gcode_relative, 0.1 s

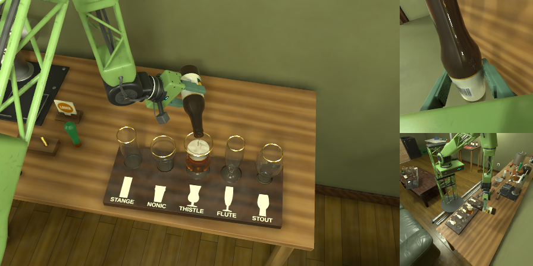R 871 9 178, 61 -51 -60, -36 50 -79, 60. Camera 246 -319 1049, 50 25 -83, 46 -89 1

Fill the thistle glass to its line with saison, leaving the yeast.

G91 G1 X-0.6 Y0.3 Z-2.9 A-0.8 B0.9 C0.0 S49.4
